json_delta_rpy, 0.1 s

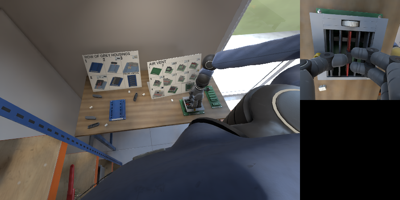R 392 -551 904, -8 3 -100, -94 34 8, 5, tips 0 -16 159, 15 11 160, -15 11 160. Camera 115 -43 1721, 47 -24 -85, -47 -88 0

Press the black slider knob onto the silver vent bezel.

{"arm": {"position": {"x": -0.5, "y": 0.0, "z": -2.2}, "rotation": {"roll": -0.1, "pitch": -0.3, "yaw": 0.0}, "grip": 0.00}}
